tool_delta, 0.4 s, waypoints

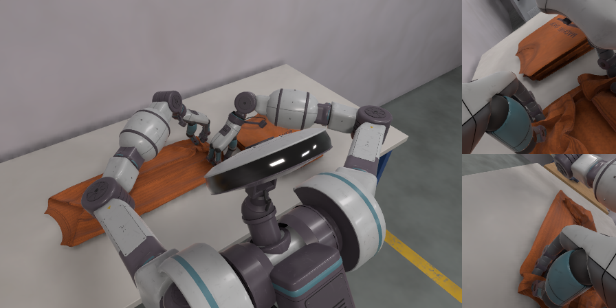R 11 971 1057, 0 100 0, -79 0 -61, 2, tips 22 49 151, 30 71 153, 6 73 153. L -94 971 1184, 0 100 0, -79 0 -61, 2, tips 22 -50 150, 29 -72 153, 5 -73 153. Base. Camera 1792, 3 66 75, 100 -4 0

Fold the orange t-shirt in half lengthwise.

R500503505500500500498t502518494i500486495m500492499 L499503505499500500498t501483494i500515494m501508498 B500500500
